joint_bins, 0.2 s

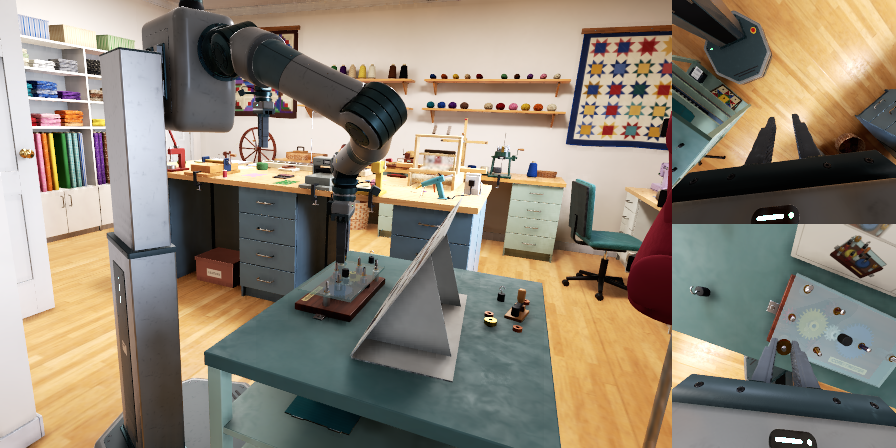R joints 22 72 -67 131 -133 72 112, 315 -372 69, 0 0 -100, -76 -65 0, 25. L joints 117 55 -124 134 -87 72 -118, 440 279 339, 0 0 -100, 21 98 0, 31. Torso joints 925. Base. Camera -433 -1224 442, 63 74 -24, 77 -64 4

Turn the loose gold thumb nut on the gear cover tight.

116 126 142 128 128 132 204 0 128 128 128 128 128 128 128 61 128 128 128 128
